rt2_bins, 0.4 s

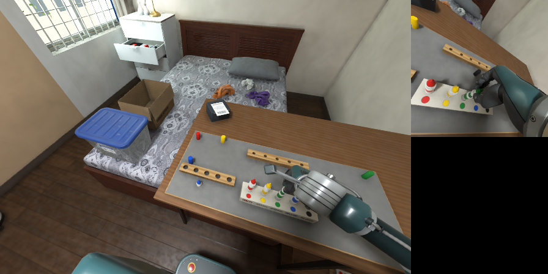R 429 -179 926, 1 0 -100, 97 -25 1, 8, tips 15 34 124, 24 55 125, 6 60 125, -10 43 56, -22 42 51. Base. Camera 127 20 1446, 63 20 -75, 31 -95 0

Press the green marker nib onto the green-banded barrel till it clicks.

0 127 128 111 128 128 128 255 128 128 128 128 128 128 128 127 128 128 128 128 128 128 128 128 128 128
